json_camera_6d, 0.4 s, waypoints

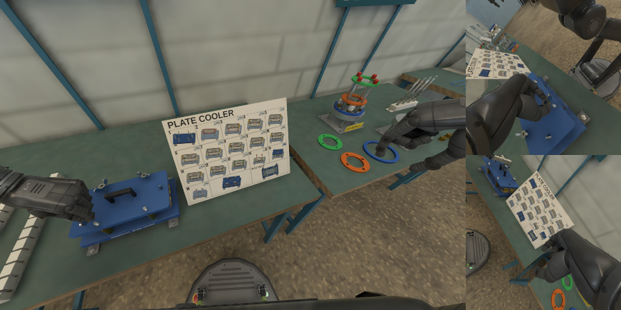R 316 6 294, 0 67 75, -75 -50 44, 25, tips 15 19 124, 15 74 125, 6 43 74, -10 40 66, -22 39 60. L -372 155 387, 0 67 74, -100 6 -6, 4, tips 15 -34 124, 15 -61 126, 7 -45 63, -10 -43 56, -22 -42 50. Base. Head -3 46. Camera 536, 0 -67 -74
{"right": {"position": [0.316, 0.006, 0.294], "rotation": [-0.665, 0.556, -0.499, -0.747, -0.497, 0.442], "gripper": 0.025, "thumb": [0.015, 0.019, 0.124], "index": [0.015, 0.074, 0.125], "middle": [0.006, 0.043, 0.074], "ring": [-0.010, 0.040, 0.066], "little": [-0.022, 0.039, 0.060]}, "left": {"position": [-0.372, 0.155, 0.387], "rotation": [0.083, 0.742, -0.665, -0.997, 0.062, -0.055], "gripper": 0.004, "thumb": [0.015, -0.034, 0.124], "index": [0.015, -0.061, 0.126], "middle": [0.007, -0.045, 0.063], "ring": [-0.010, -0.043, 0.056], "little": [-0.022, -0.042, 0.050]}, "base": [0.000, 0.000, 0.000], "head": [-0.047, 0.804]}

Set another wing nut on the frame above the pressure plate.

{"right": {"position": [0.316, 0.006, 0.294], "rotation": [-0.665, 0.555, -0.500, -0.747, -0.497, 0.442], "gripper": 0.024, "thumb": [0.015, 0.019, 0.124], "index": [0.015, 0.074, 0.125], "middle": [0.006, 0.043, 0.074], "ring": [-0.010, 0.040, 0.066], "little": [-0.021, 0.039, 0.060]}, "left": {"position": [-0.373, 0.169, 0.401], "rotation": [0.084, 0.753, -0.653, -0.996, 0.075, -0.041], "gripper": 0.000, "thumb": [0.016, -0.045, 0.121], "index": [0.017, -0.049, 0.123], "middle": [0.007, -0.045, 0.063], "ring": [-0.010, -0.044, 0.055], "little": [-0.021, -0.041, 0.051]}, "base": [0.000, 0.000, 0.000], "head": [-0.048, 0.803]}
